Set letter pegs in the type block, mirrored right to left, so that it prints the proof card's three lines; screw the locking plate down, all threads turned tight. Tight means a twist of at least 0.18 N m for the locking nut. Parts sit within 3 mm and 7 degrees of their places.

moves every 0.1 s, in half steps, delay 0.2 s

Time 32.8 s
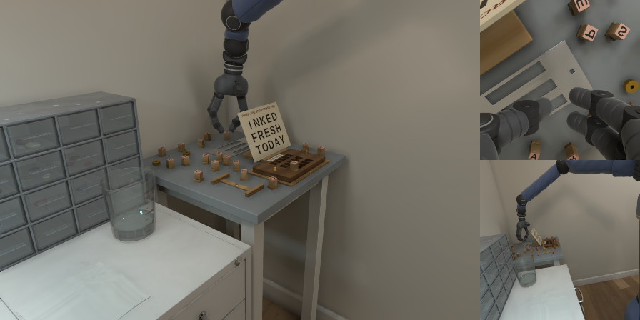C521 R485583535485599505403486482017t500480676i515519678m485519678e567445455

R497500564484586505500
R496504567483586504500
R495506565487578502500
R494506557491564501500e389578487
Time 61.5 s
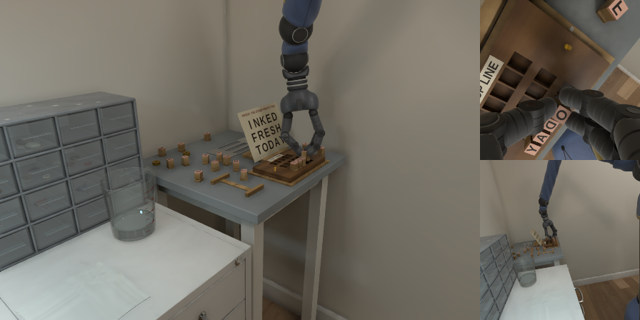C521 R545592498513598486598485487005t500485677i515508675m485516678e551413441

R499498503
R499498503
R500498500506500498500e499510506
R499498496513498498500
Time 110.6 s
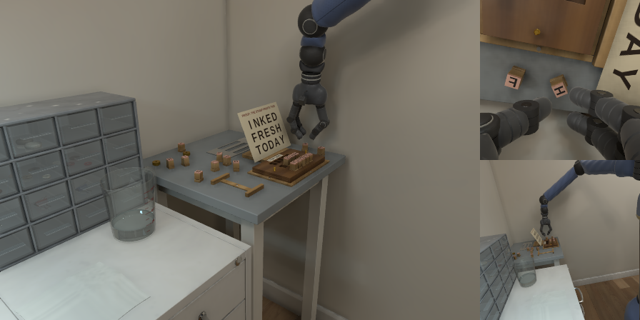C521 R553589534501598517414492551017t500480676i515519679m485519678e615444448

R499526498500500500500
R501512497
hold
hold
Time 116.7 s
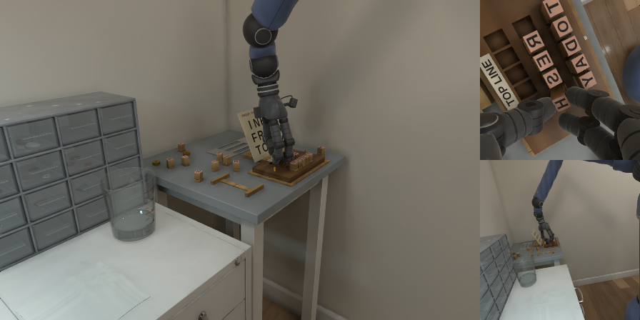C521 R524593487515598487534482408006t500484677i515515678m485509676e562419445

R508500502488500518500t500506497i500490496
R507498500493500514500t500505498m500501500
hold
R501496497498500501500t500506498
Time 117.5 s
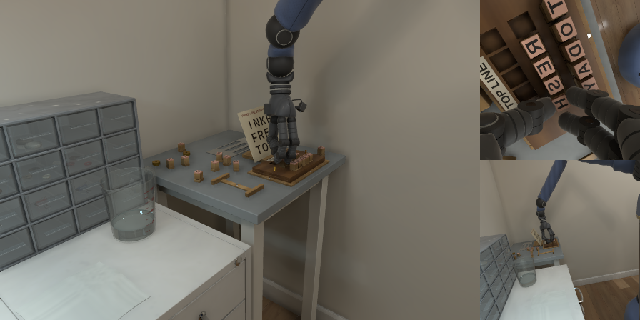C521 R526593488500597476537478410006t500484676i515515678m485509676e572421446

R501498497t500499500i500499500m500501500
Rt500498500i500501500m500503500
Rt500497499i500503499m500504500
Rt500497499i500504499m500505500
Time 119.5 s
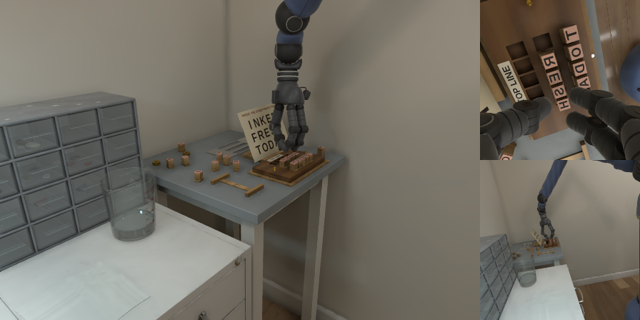C521 R531585494497598482556487418017t500480677i515519678m485519678e575413442

R535496527527426516500
R533498524530426513500
R533500524531426511500e497498499
R533500524532428508500e497504502
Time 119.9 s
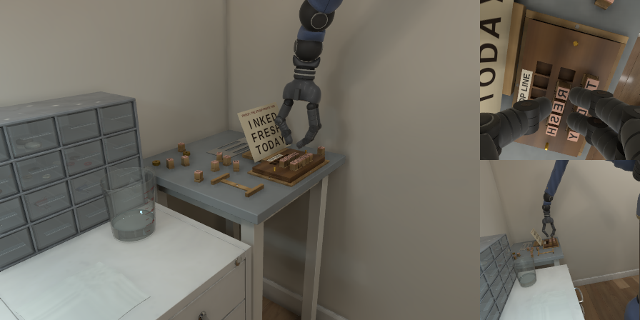C521 R539584501489599496591508460017t500480677i515519678m485519678e576407439

R533500524532428505500e491506504
R533500524534428501500e486510507
R532500522538428499500e485514510
R533502524538428496500e484520513
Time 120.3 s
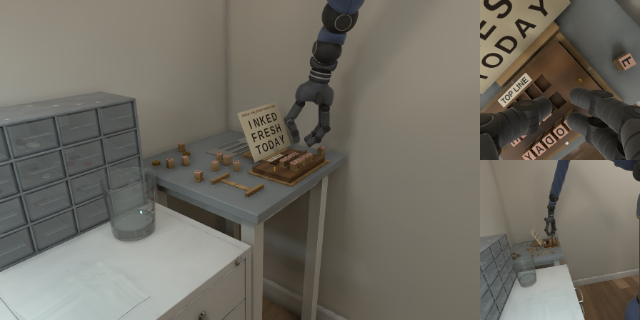C521 R546585507481598511597517516017t500480677i515519678m485519678e575405438

R535504527539430494500e485528517
R536506529539432491500e487534520
R541506533540436488500
R540510531534448490500
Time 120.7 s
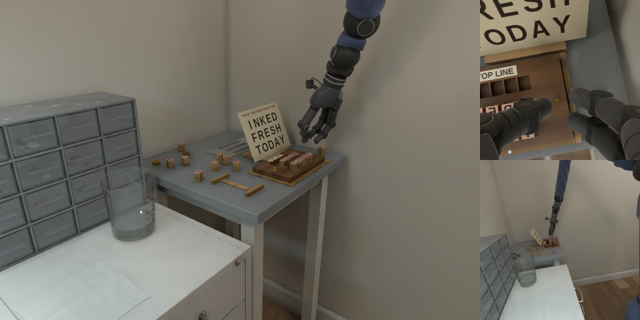C521 R553586514473593526575503566017t500480677i515519678m485519678e572407439

R535514527524466493500
R524514518514482496500
R510506508
R502498499502498499500
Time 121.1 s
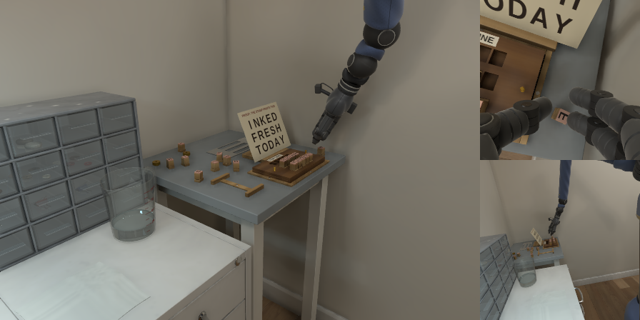C521 R561589521468587536544480587017t500480677i515519678m485519678e570413443

hold
hold
R499514496501502502500t500498500i500502500m500502500
R499532496
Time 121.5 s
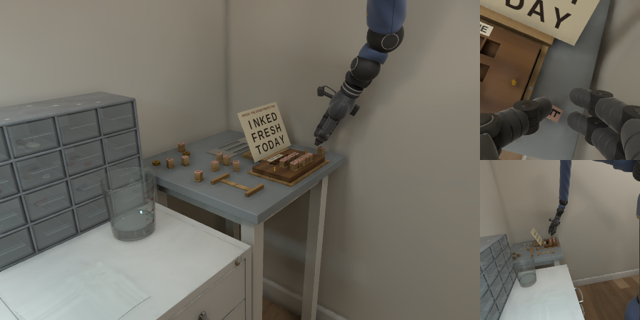C521 R562590522467587537541478588017t500480677i515519678m485519678e570415444

R498534497
R499524498
R501510497
Re502514506
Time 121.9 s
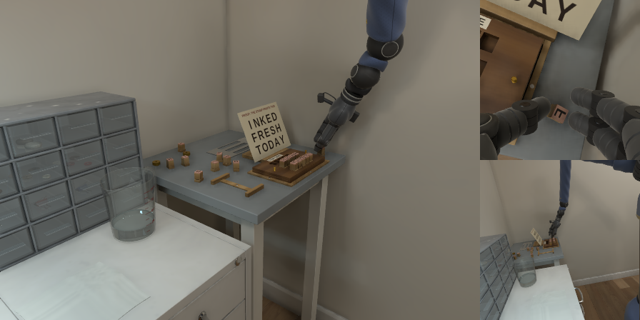C521 R562595522467587537542478588021t500478677i515521678m485521678e570420446

hold
hold
hold
hold
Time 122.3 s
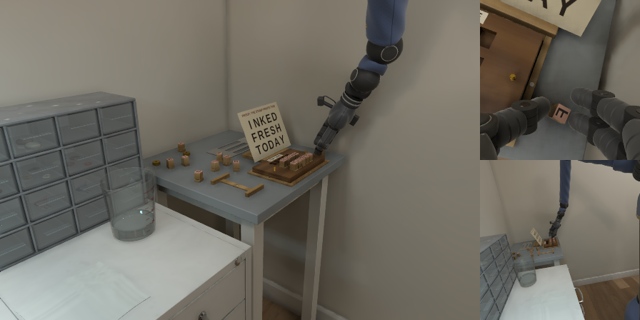C521 R562597522467586538542478588021t500478677i515521678m485521678e571421446

hold
R498496497
hold
hold
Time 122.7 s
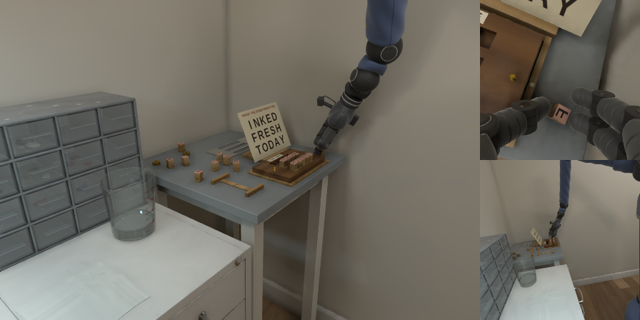C521 R562597522467587538542478588021t500478677i515521678m485521678e571421446

hold
Rt500505500i500495500m500495500
hold
Rt500505500i500494500m500495500
Rt500501500i500499500m500499500
Rt500510496i500493497m500493497
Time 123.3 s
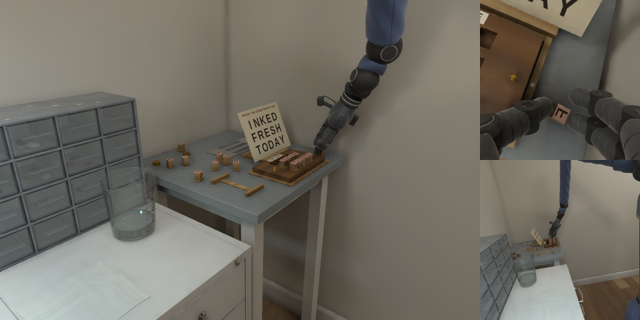C521 R562597522467587538542478588014t500481677i515518678m485518678e570421446

Rt500518491i500486494m500486494
R499494498t500520490i500485493m500483493
R499486498t500516493i500491496
R496472498499504498500t500513494m500480492
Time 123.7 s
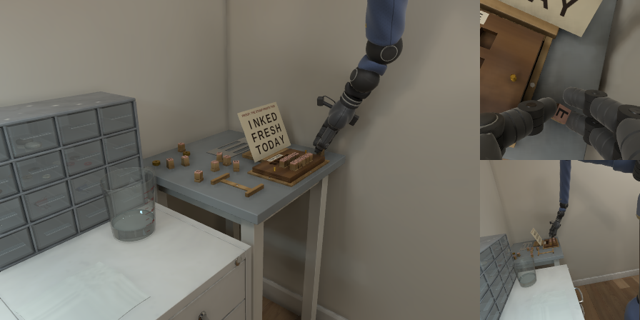C521 R562597522467587538542478588005t500486675i515510676m485517678e570421446

R493456493496510498500t500512495i500498500
R486448490488524496500
R478452485478542493500t500511496i500499500m500480492e470450472
R470462484476556489500t500510496i500501500m500483493e458458473
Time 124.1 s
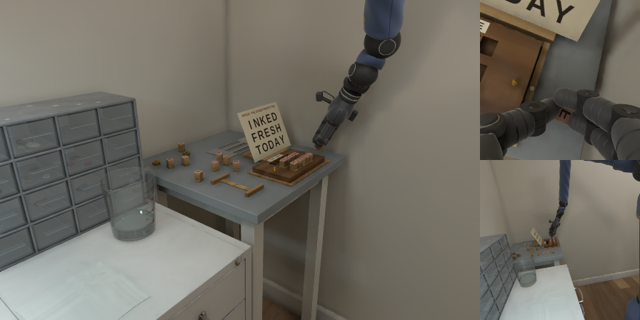C521 R561592522469587538545478587000t500489674i515503673m485518678e569416444

R467472483477562487500t500508497i500501501m500484495e450472478
R466480482480564484500t500507497i500502501m500486495
R466486482485566484500t500506498i500502501
R465492480488566482500t500505498i500503501m500487495
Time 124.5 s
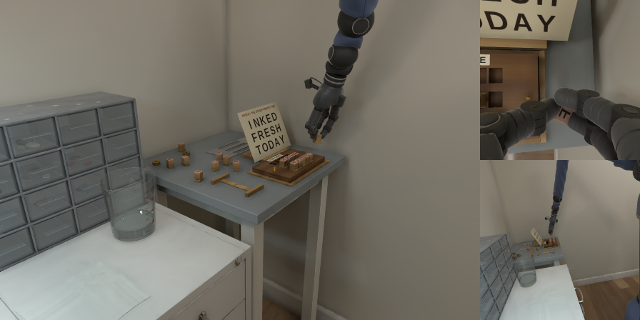C521 R557585518487594531573487568000t500488675i515503673m485518679e562405437

R464494478491566482500t500504498i500503501m500488495
R461496478496566479500t500503499i500503501m500489496e444532510
R460498476499564477500m500487495
R459504474501554480500t500506498i500500501m500487495
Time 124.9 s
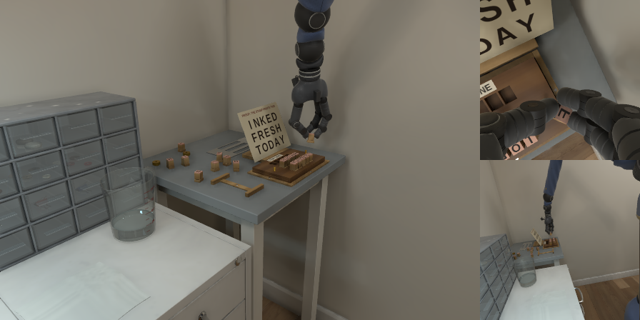C521 R550583514512597522594483528003t500487675i515506675m485518678e551404435

R463512477503536486500t500507497i500499500
R475514483502520492500t500508497
R491506489501508494500
R499500496t500507498m500488496
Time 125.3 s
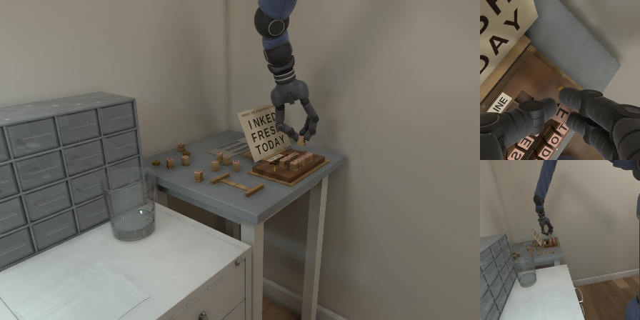C521 R542584510531594514595470491004t500486676i515507675m485517678e542410437

Rt500506498
Rm500489496
Rt500505498i500501501m500490497
Ri500502501m500491497
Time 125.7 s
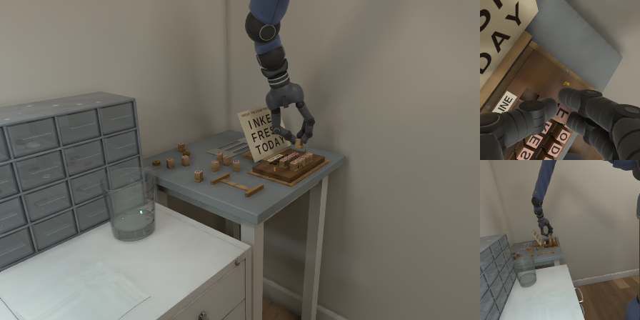C521 R541585508534593513594468488004t500486676i515507675m485517678e540412437

R503496501t500504499
Rt500503499i500502501m500491497
Rt500502499m500492497
Ri500502500
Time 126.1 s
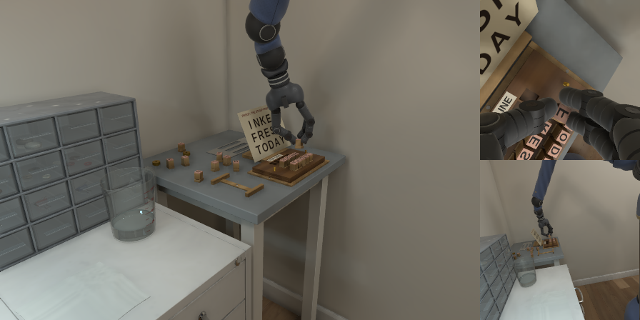C521 R541585509534593513594468488005t500485677i515508676m485517678e540412437

Ri500502500m500494498
R501500497501502502500m500493498
R502512492505504504500t500506498i500499500m500492497
R504524488509506506500t500507497i500497499m500490496
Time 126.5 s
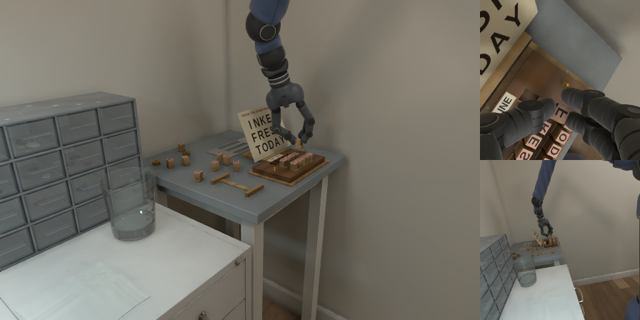C521 R541585509533593513594468488007t500484677i515510676m485516678e540412437

R502526489508504504500
R500522493504502502500
R498514494t500506498
R498508497
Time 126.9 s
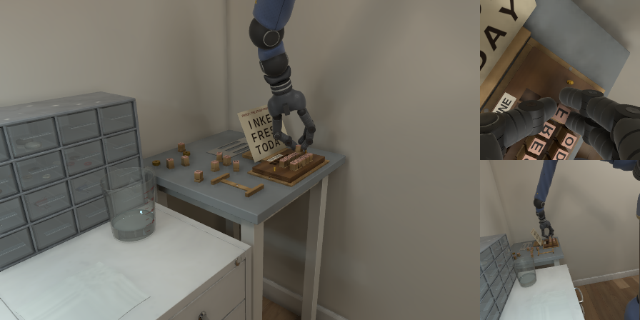C521 R541590507531594516594471483005t500485676i515508676m485516678e541413438

R500502500
R501500502
R502498503
R501498502i500501500m500491497
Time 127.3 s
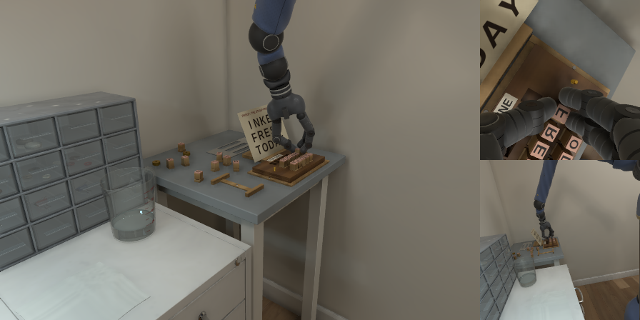C521 R541592507531594516594472483005t500485676i515508676m485516678e541415439

R501498497508500497500
R497500492516498495500t500505498
R496500491519498492500
R498500489518500491500
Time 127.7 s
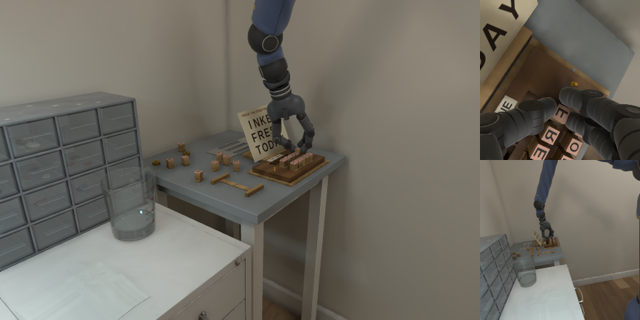C521 R541593507532593519594471482005t500485676i515509676m485516678e540415439

R496502491519500492500t500506498i500499500m500490496
R499502491517498493500t500507498
R500500493512498497500
hold
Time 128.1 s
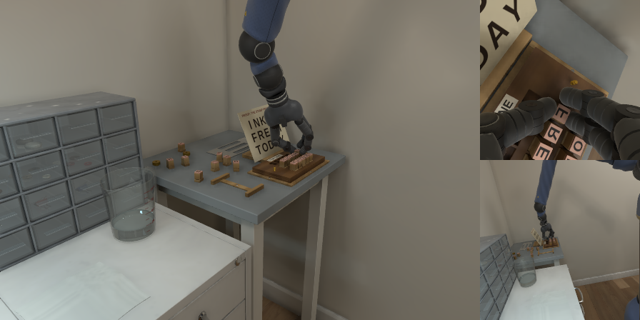C521 R540593506537587532592468479005t500485676i515509676m485516678e536417439

Rt500505498i500501501m500491497
Rt500504498m500492497
Rt500503499m500494498
R502496499t500501500m500498500
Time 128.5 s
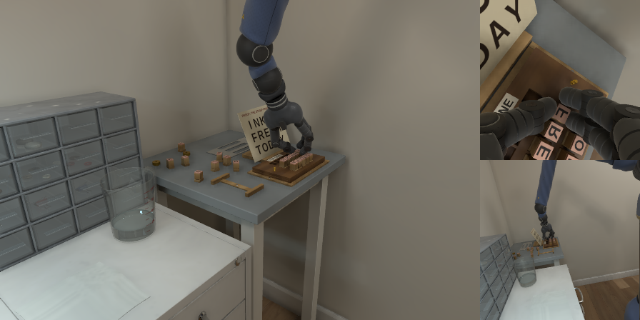C521 R540593505538586535592468478005t500485677i515509676m485516678e534417439

Rt500499500i500500499m500501500
Rt500498500i500501499m500502500
Rt500497499i500503499m500503499
Rt500497499i500504500m500504499
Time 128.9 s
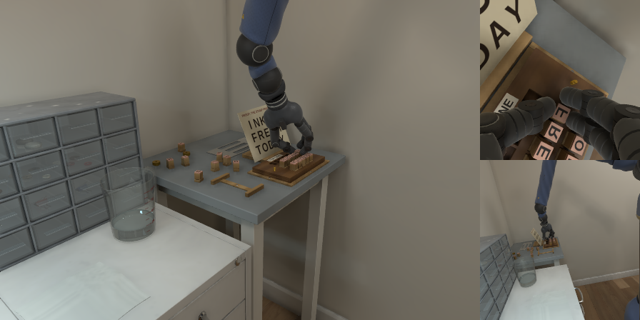C521 R540593506538586535592468478008t500483677i515509676m485518679e534417439

Rt500498500m500503500
hold
Ri500501500
Rm500501500
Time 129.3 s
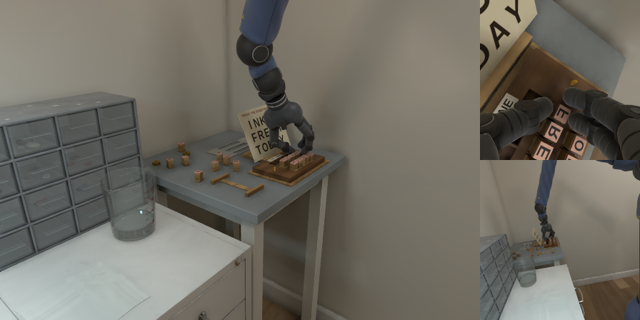C521 R540593506538586535592468478014t500480677i515513676m485521678e534417439

R500496500
R500492500
R500488500t500499500i500502501m500499500
R500480500i500504501m500498500
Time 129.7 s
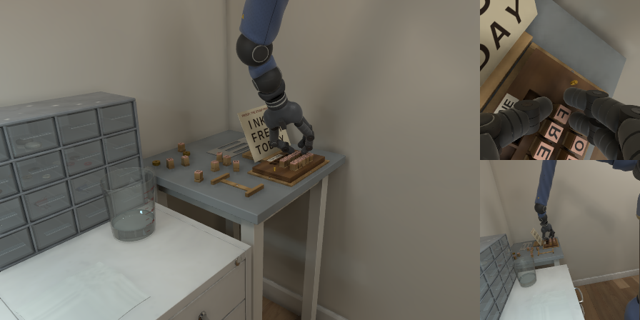C521 R540593506538586535592468478015t500480677i515513676m485522678e534417439

R498472497i500505502
R488462489498498497500e504488495
R471458478492492496500m500499500
R450466464480476487500
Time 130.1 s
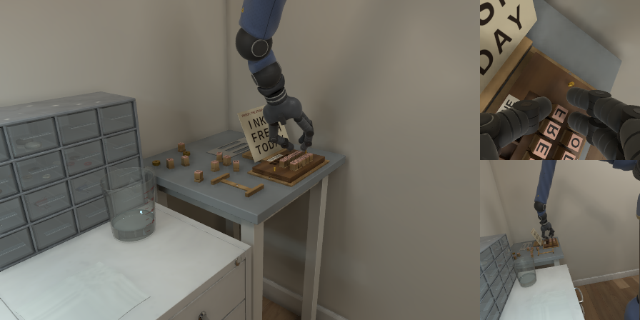C521 R539589506538586535592468479017t500479677i515517677m485520678e535415437

R432476451467458479500i500501500
R423486448457448475500
R425492451453444476500
R426496458451442480500
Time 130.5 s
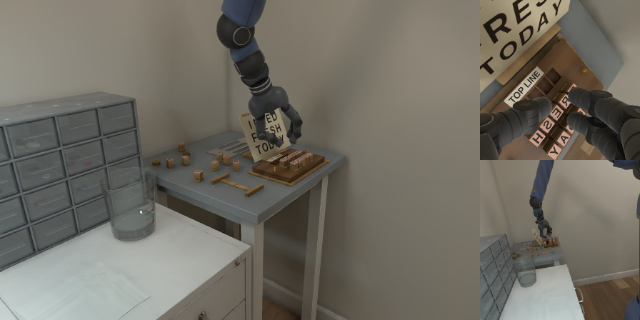C521 R526582496541587527588455513018t500479677i515519678m485519678e529410432

R428498464449440481500
R424496476448440484500
R417498487448442486500
R422506509455448489500
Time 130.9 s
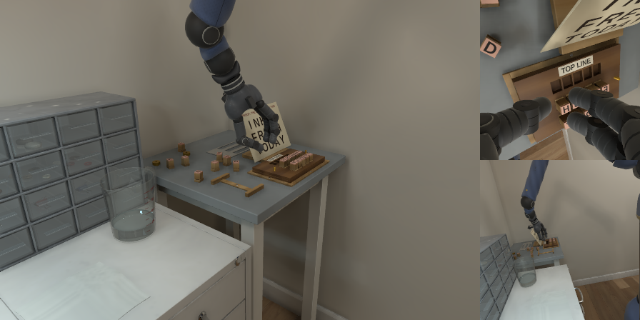C521 R512582488544588516568456558018t500479677i515519678m485519678e520411430

R432518524462458494500
R457530521474472498500
R481536510487484499500
R497522502496494501500
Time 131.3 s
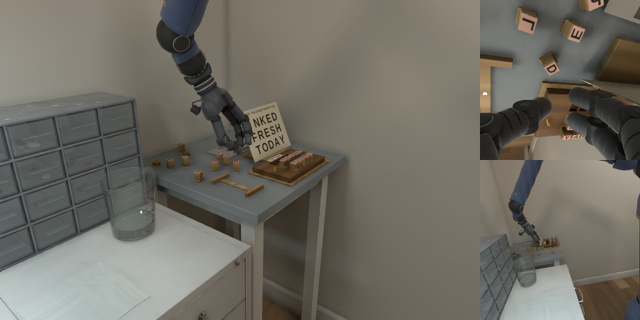C521 R495585491547588504539475589018t500479677i515519678m485519678e507420428

hold
hold
hold
hold
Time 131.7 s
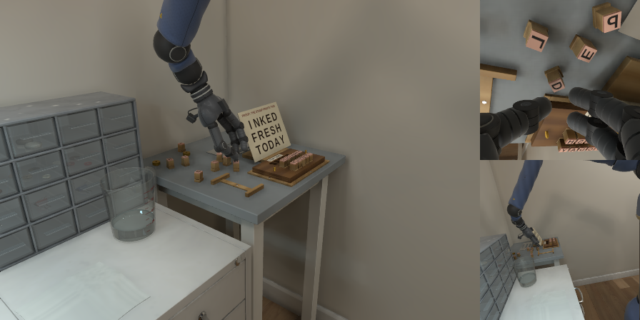C521 R494589491547588503535479591018t500479677i515519678m485519678e504426429

R503518501t500498500i500502500m500502500
R504534499500498500500
R506536498t500499500
R503526498
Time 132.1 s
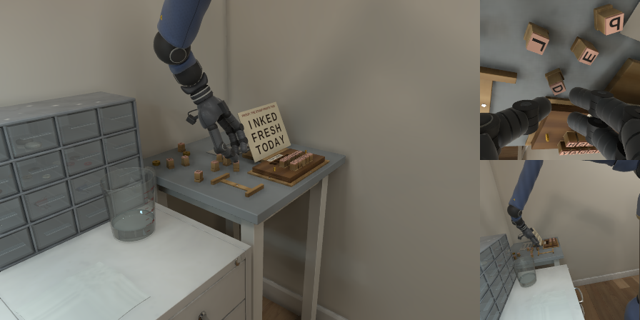C521 R494592491547588503535479591019t500478677i515520678m485520678e504428430

R502512496
hold
R503496498
hold
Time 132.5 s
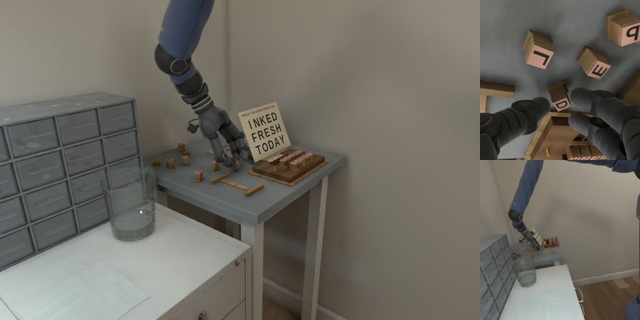C521 R494597491547588503534479592021t500478677i515521678m485521678e503432431

Rt500505500i500496500m500496500
Rt500506500m500495500
Rt500506500i500496500m500495500
Ri500496500m500495500
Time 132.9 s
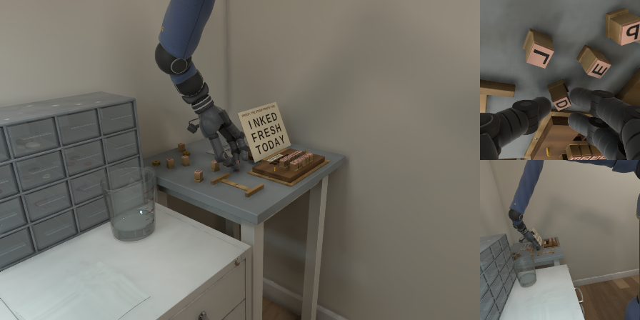C521 R494597491547588503534479592017t500480677i515519678m485519678e503432431

Rt500505498i500497499m500497499
Rt500514494i500490496m500491496
Rt500520490i500485493m500487494
R502490499t500515493i500485494m500491496
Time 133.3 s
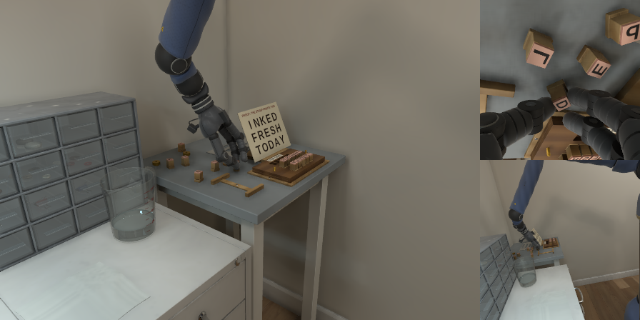C521 R494597491547588503534479592009t500484677i515517678m485514677e503432431

R503480498501502502500t500512495i500482494
R509466492505510504500t500509496e518486505
R516454487507524507500i500482494m500500501e530472506
R522458483512546511500t500508497i500486495m500501501e528464498
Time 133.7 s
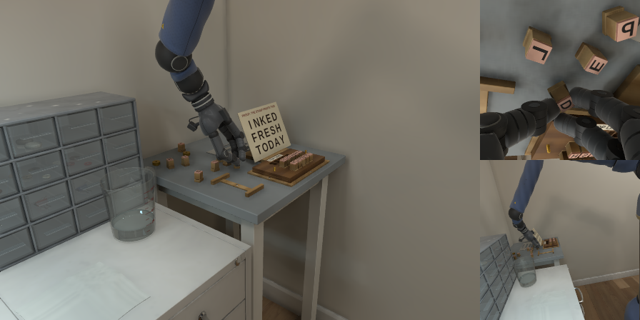C521 R494595491547588503535478591000t500489675i515519679m485504673e504431431

R529472478519564514500t500507497i500487495m500502501e519464492
R529484479520574516500t500506498i500488496m500503502e516468492
R528486481519578514500t500505498i500489496m500503501e514472493
R528488484516582513500t500504498m500503501e514480496
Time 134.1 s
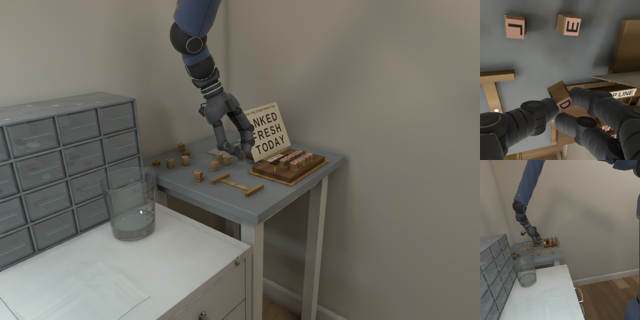C521 R499588487539592497567473569002t500488675i515519679m485505674e510420430

R527490487513582513500t500503499i500490497m500503501e513484498
R531490492509582511500i500489496e514492503
R532488498508584509500t500505498i500489496m500501500e514498507
R530490502506584506500e515506512
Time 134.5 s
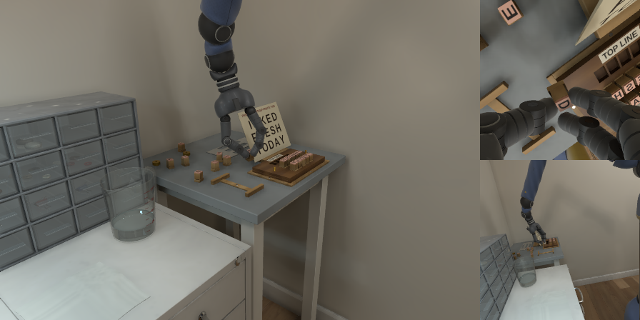C521 R504587484527596488596475515005t500486676i515518678m485509676e513412427

R530490506502584503500e515514516
R530490513499584503500e515524523
R531492518496584501500t500507498i500489496m500499500e518530527
R529492522493582497500e520540534
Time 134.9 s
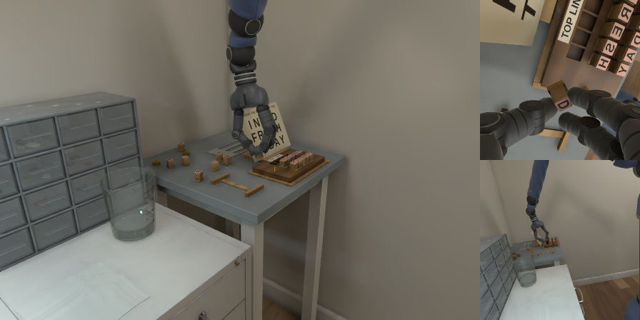C521 R509585485514597479587478456005t500486676i515517678m485509675e516410427

R529494526491578497500e524544537
R530500528493562497500i500490496e536544541
R529510526493544497500t500505498i500491497m500501501e548544543
R519508518494526499500t500504498i500492497m500502501e538536535
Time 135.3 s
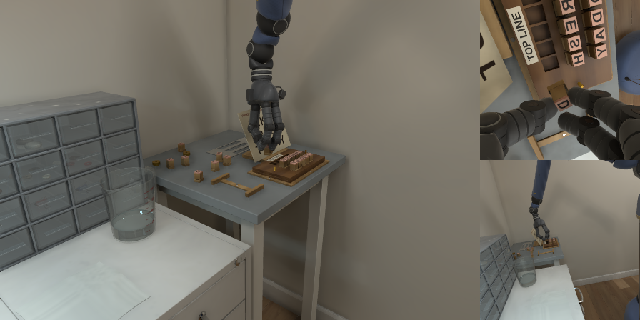C521 R515584489501595470548473416005t500486677i515517678m485509675e520415432

Rt500503499m500502501
R502498499t500502499i500493498m500502501
hold
Rt500503499
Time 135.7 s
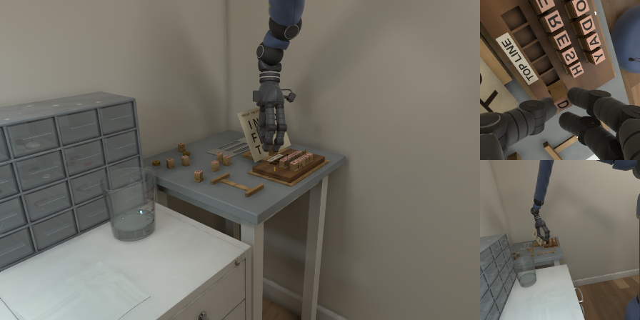C521 R518586493497594467534470411006t500485677i515517678m485510676e526419437

Rm500501500
R503502501
R504514499501496502500i500494498
R504522499501496504500
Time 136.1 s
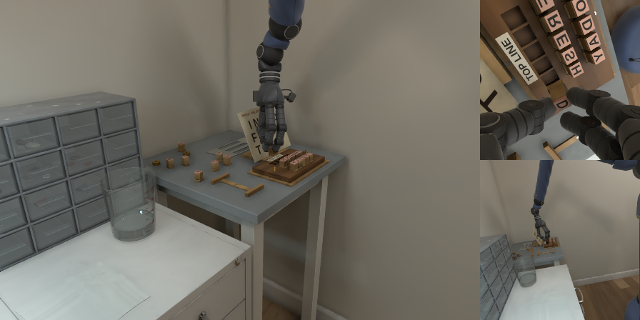C521 R518586493497594467534470411007t500485677i515517678m485511677e526419437

R506524501
R506520501
R503512501
R500504500
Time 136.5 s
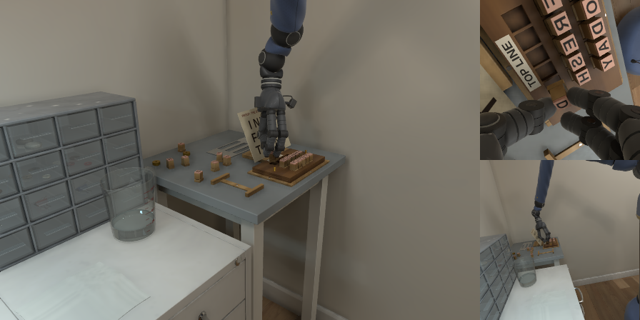C521 R519591493496594467536470412007t500485677i515517678m485512677e527422439

R499500498
R498500497
R498500497
R499498498498500501500
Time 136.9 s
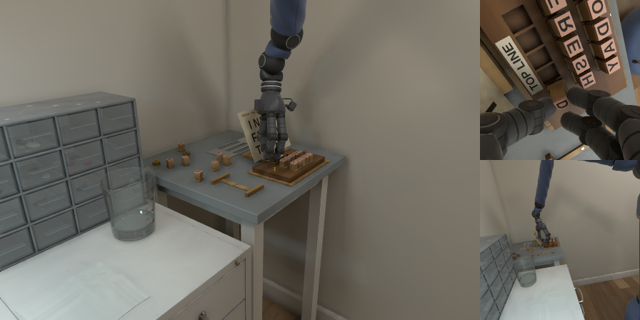C521 R518592493496594467536471411007t500485677i515517678m485512677e527424439

R503498501494500509500
R507500503490500514500
R511502502488500515500
R509500503489502517500
